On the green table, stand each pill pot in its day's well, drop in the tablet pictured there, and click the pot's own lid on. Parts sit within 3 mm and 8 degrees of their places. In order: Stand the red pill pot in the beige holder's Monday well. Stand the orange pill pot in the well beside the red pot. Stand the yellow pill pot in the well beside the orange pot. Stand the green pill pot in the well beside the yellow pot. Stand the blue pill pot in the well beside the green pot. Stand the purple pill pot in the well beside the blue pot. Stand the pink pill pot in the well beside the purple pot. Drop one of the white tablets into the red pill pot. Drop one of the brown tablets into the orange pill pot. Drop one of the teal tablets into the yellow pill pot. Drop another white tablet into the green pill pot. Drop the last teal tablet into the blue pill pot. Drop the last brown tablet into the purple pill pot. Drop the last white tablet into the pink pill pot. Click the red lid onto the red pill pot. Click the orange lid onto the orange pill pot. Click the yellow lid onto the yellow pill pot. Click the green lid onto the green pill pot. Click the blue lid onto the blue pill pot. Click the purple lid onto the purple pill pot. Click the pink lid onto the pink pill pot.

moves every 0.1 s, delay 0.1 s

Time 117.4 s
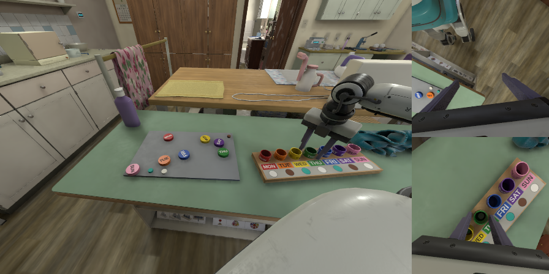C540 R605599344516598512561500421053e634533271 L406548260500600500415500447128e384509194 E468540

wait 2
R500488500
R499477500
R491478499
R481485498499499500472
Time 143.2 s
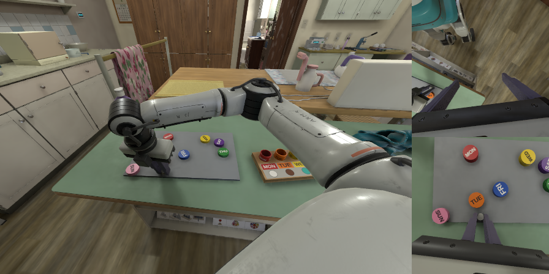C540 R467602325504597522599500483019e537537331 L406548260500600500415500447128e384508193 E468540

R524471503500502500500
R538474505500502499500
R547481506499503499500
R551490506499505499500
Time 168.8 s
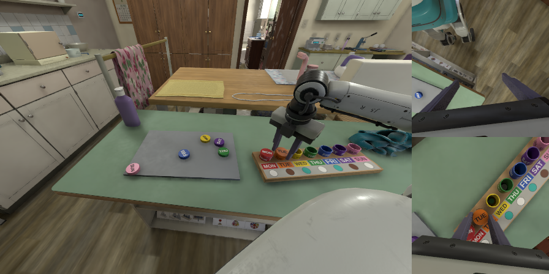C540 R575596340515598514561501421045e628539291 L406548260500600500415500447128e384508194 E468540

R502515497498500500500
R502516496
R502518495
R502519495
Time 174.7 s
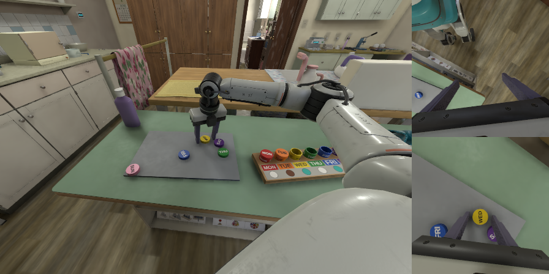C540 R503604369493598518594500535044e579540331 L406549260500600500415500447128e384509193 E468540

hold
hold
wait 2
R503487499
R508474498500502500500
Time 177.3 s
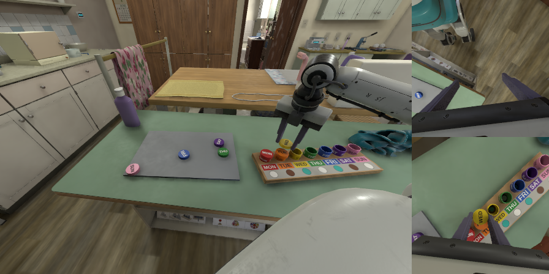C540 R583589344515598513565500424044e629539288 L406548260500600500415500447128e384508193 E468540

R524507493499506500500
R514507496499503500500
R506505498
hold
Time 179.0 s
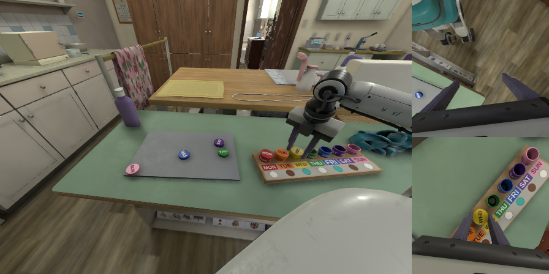C540 R590597342516598512561500421044e632540280 L406549260500600500415500447128e384509194 E468540

R501510498
R501512497
R501515497
R501517496
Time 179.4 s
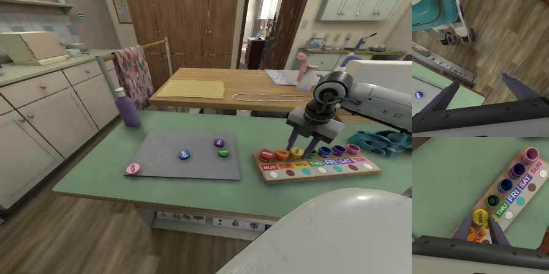C540 R591597342516598514561501421045e633540280 L406549260500600500415500447128e384509194 E468540

R501518496
R501501501498500501500
hold
hold
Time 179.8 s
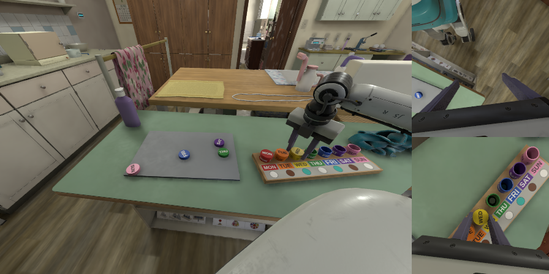C540 R590597342515598513561501421044e632540279 L406549259500600500415500447128e384509193 E468540

hold
hold
hold
R500501499499500500490
R500504498
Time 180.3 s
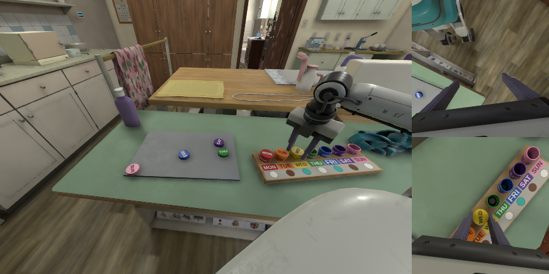C540 R590597341516598513561501421044e632540280 L406548260500600500415500447128e384509193 E468540

R500506498499500500500
R500508498
R500511497
R500513497
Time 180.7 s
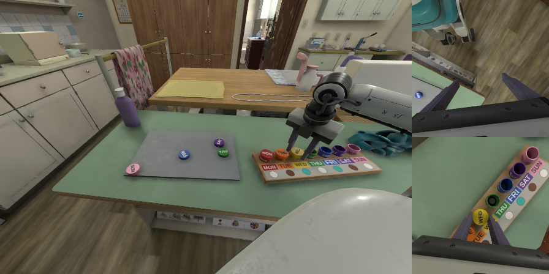C540 R591598342516598514561501421044e633540280 L406549260500600500415500447128e384509194 E468540

R500515496
R501518496
R501520496
R501522495
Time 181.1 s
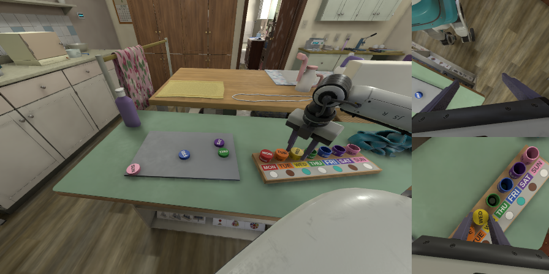C540 R591598342517597515561502421044e633540280 L406549260500600500415500447128e384509194 E468540

R501522495
R501521494
hold
hold
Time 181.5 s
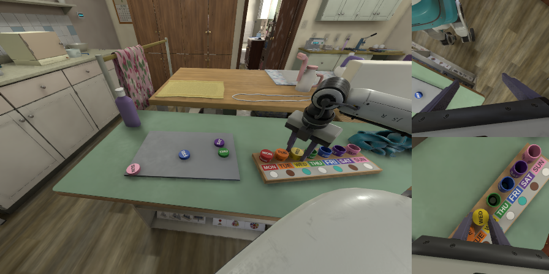C540 R591599342517597515561502421044e633539279 L406549260500600500415500447128e384509194 E468540

R501516495
R501508495
R501501496
R501499496
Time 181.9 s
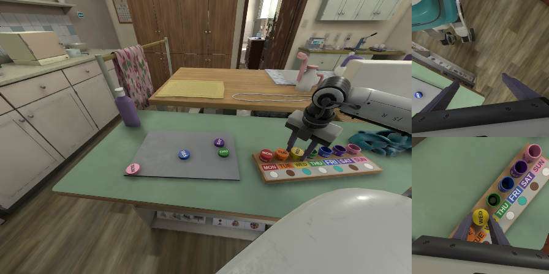C540 R590599341516598514561501421044e632539278 L406549260500600500415500447128e384509193 E468540

hold
hold
hold
R500500500500500500500 L500501500
hold
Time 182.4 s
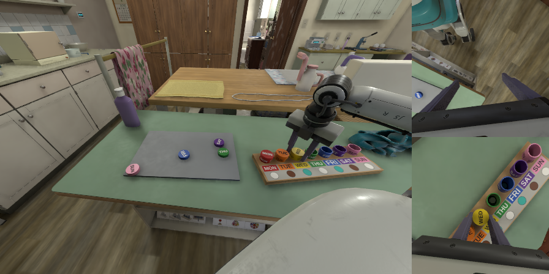C540 R590599341515598513561501421044e632539279 L406548260500600500415500447128e384509193 E468540

hold
hold
R500500500500500500514
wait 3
R500499500
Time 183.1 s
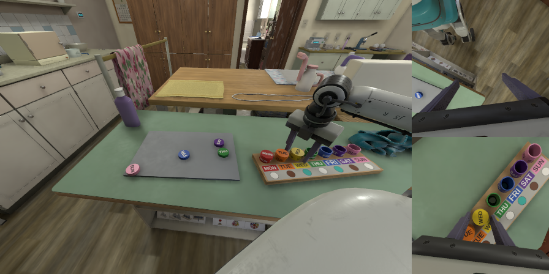C540 R590599341515598513561501421058e632539279 L406549260500600500415500447128e384509193 E468540

R500490499499500500500
R500479499
R495478500
R488483501499499500507
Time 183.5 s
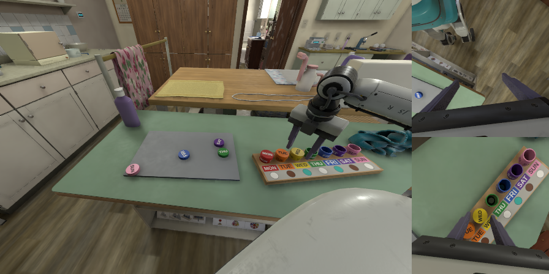C540 R589592340515598512561500421058e632539280 L406549260500600500415500447128e384509193 E468540

R474490503499496500500
R460496505500493500500
R451500505500490499500
R447500506500487500500
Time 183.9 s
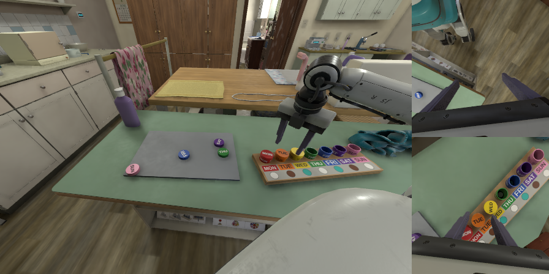C540 R574589342515598513569499427065e626538294 L406549260500600500415500447128e384509193 E468540

R446500506500485501500
R446501506500485501500
R446501507500485500500
R446501507500485500500e465496534
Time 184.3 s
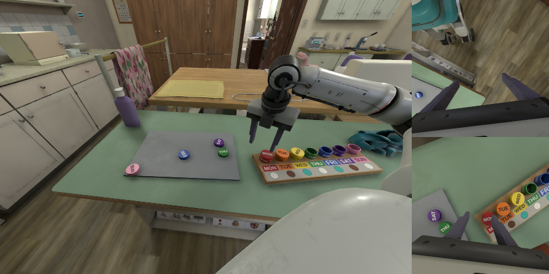C540 R550589345512598516583499445065e612538312 L406549260500600500415500447128e384509193 E468540

R447503506500486501500
R449506506500488501500
R456512505500491501500
R465516504501494501500
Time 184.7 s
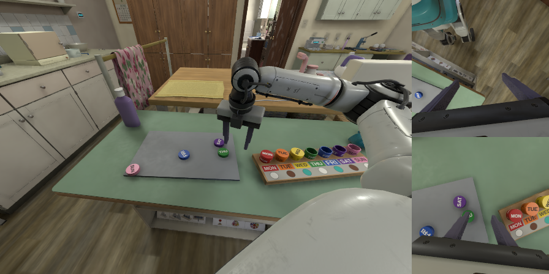C540 R528592347508598517592499461065e596537324 L406549260500600500415500447128e384509193 E468540

R479516502
R490514501500499501500
R497509500
hold
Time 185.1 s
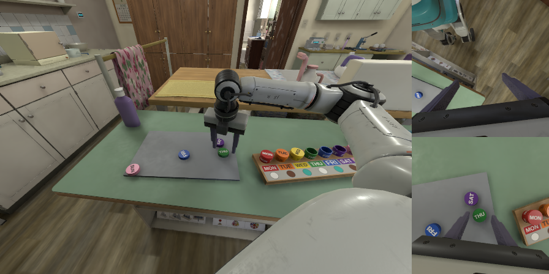C540 R522598348507598517593500463065e591539327 L406549260500600500415500447128e384509193 E468540

hold
R500507501
R500514501
R500515500
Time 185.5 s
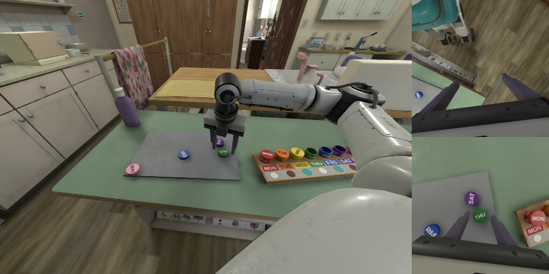C540 R522601348507598517593500463065e591540327 L406549260500600500415500447128e384509193 E468540

R500511500
hold
hold
R500500500
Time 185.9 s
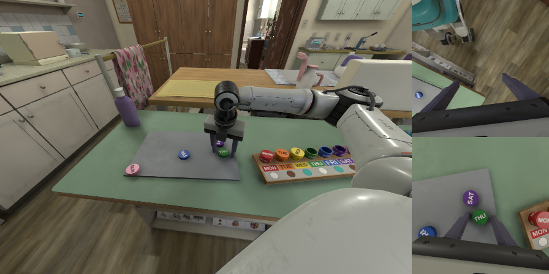C540 R522604348507598518593500463065e591541327 L406549260500600500415500447128e384509193 E468540

R500500500501499500469
hold
R500500500500500500500
hold
hold
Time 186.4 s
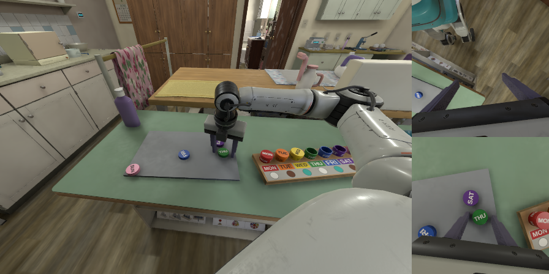C540 R522604348507598518593500464057e592541326 L406549260500600500415500447128e384509193 E468540

hold
hold
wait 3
R503487500
R510473499500501500500
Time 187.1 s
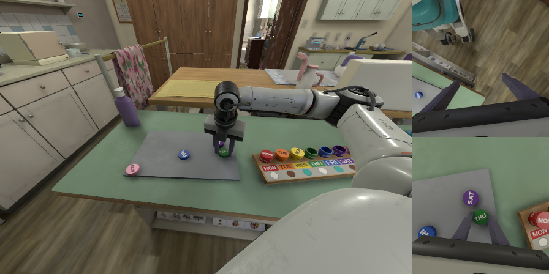C540 R522603348507598518593500464044e592541326 L406549260500600500415500447128e384509193 E468540

R525468498500503500500
R539471498500505499500
R549480497499508499500
R554489496499510500500
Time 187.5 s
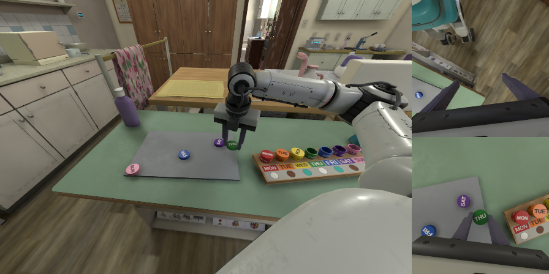C540 R534590347508598518591501458044e604538319 L406549260500600500415500447128e384509193 E468540

R556495497500511500500
R556498497500512499500
R556500496499513499500
R556500496499513499500
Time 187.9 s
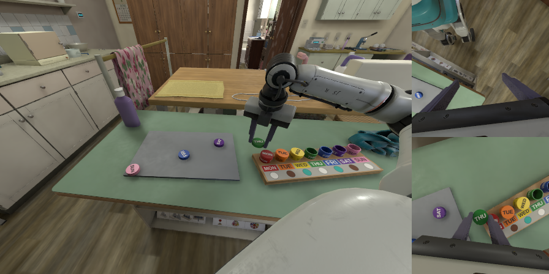C540 R559588346511598516582500443044e621538302 L406549260500600500415500447128e384509193 E468540

R556500496500513499500
R556501497500513499500e521505461 Le500500499
R555501497500512500500
R553502497500510500500
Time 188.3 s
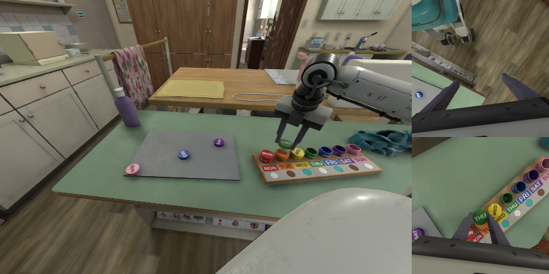C540 R584589344513598513570500428044e630539285 L406549260500600500415500447128e384509193 E468540

R547504497500507499500
R539506498500505499500
R527508498500503499500
R515508499500502499500
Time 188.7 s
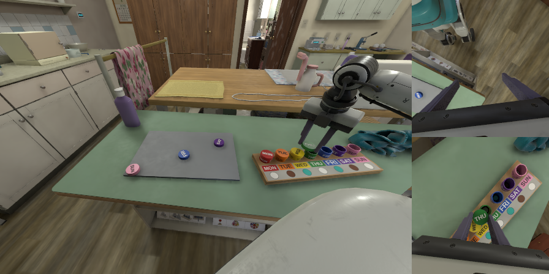C540 R603591343515598511562500421044e634539273 L406549260500600500415500447128e384509193 E468540

R506505500
R501501501500500500500
R500500500
hold
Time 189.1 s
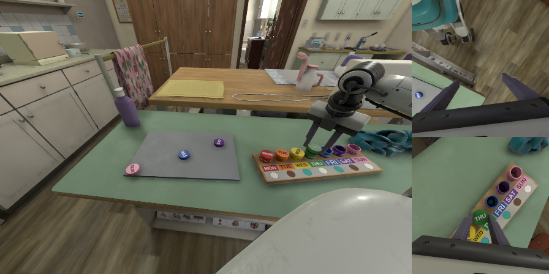C540 R606592343515598511561499421044e634539272 L406549260500600500415500447128e384509193 E468540

hold
R499501500
R499503500
R500504500e499504500
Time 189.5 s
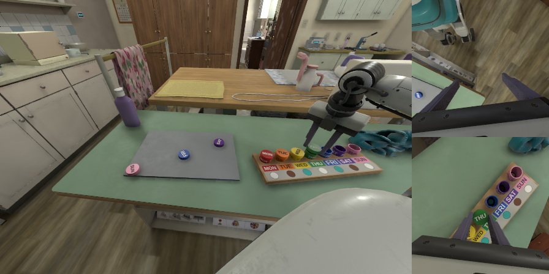C540 R605593343515598511561500421044e634539272 L406549260500600500415500447128e384509193 E468540

R500505500
R500505500
R500506500
R500506500
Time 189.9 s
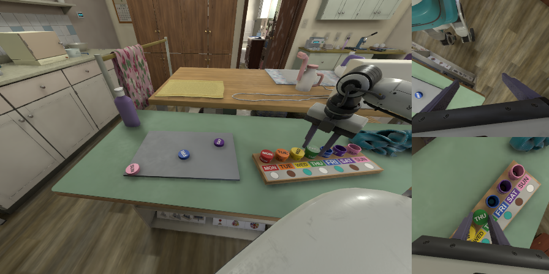C540 R606595343515598511561499421044e634540272 L406548260500600500415500447128e384509193 E468540

R500505500
R500505499
R500507498
R500509498
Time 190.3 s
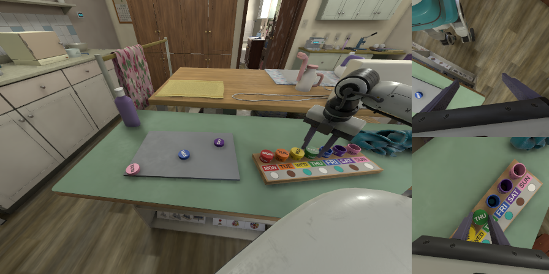C540 R606596343516598512561500421044e634540272 L406548260500600500415500447128e384509194 E468540

R500512498
R500514497
R500516497
R500519496
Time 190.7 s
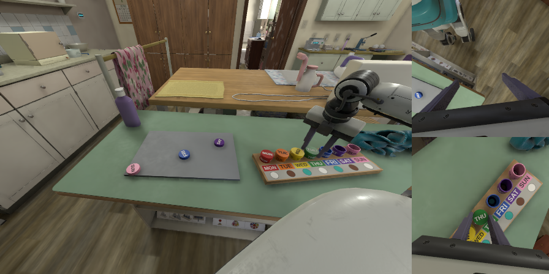C540 R606596343516598514561501421044e635540271 L406549260500600500415500447128e384509194 E468540

R500521496
R500521495
R500521495
R501502501499500500500
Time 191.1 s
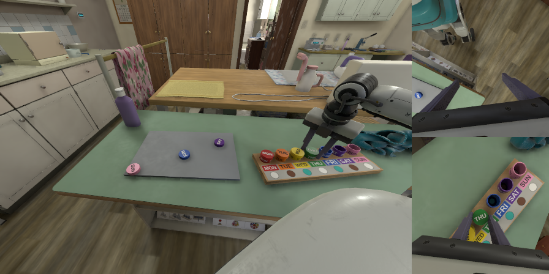C540 R606598343517597515561502421045e635539271 L406549260500600500415500447128e384509194 E468540

R501501501498500501500
hold
R500501499
L500501500
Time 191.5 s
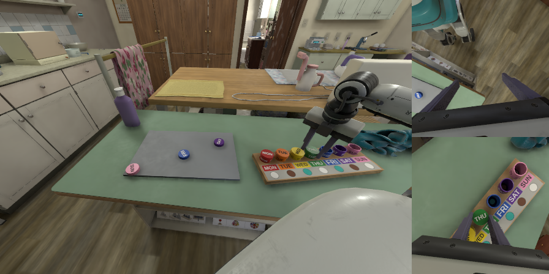C540 R606598343516598513561501421044e634539271 L406548260500600500415500447128e384509194 E468540

hold
R500501499498500501514
L500500500
R500501499
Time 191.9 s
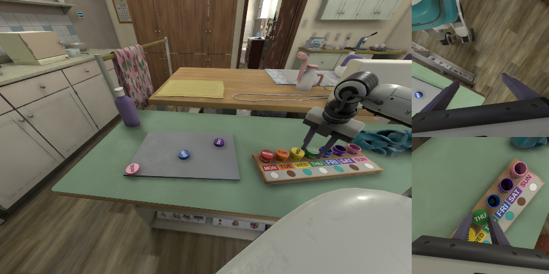C540 R605598343515598512561500421044e634539271 L406549260500600500415500447128e384509193 E468540

hold
hold
hold
hold
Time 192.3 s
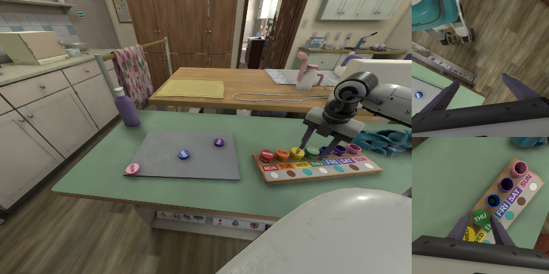C540 R605598342515598512561500421058e634539271 L406549260500600500415500447128e384509193 E468540

hold
R499498500
R500488500
R499479500
R493479500500499500500
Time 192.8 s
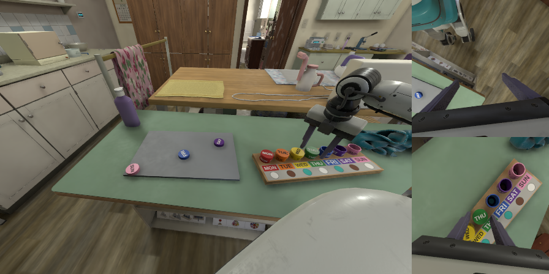C540 R605593342515598512561500421058e634539272 L406549260500600500415500447128e384509193 E468540

R484484500500499500507
R470492501500497500500
R458498502500496500500
R451500502499494500500
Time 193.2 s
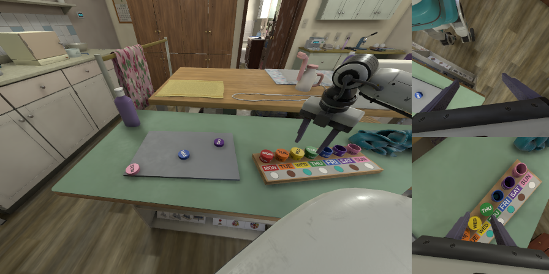C540 R593589343515598513564500423065e632538280 L406549260500600500415500447128e384509193 E468540

R449500501499493500500
R448500501500492500500
R448500501500492500500
R447500501500491500500
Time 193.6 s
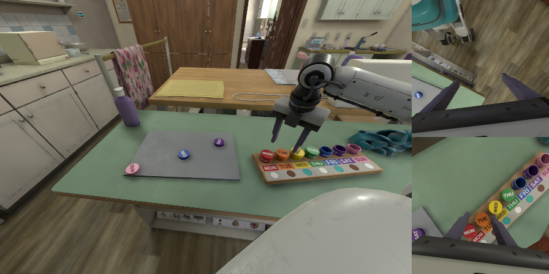C540 R570588343514598514573499431065e624538297 L406549260500600500415500447128e384509193 E468540

R447501501500490501500
R448501501500490501500e470498536
R448500502500490501500e466496535 Le500498499
R448500502500489501500
